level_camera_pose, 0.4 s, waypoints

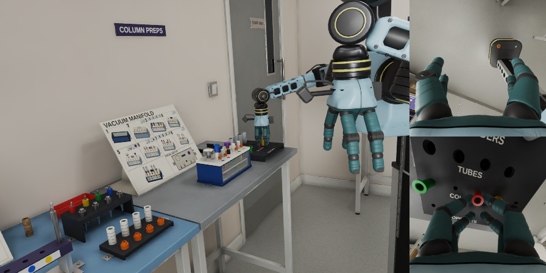R 236 397 1429, 0 100 0, 34 0 94, 11, tips 18 -13 131, 19 14 131, -19 12 131, -19 -12 131. L 245 185 544, 0 100 0, 5 0 100, 112, tips 19 66 131, 19 -66 131, -19 -66 131, -19 66 131. Base. Camera 451, -2 23 97, 100 9 0
R559599607500600500534500594011t500500500i500500500m500500500r500500500 L561546386500600500505500600112t500500500i500500500m500500500r500500500 B500500500

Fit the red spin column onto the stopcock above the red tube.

R558590606500600500533500594000t500511495i500483491m500484492r500515492
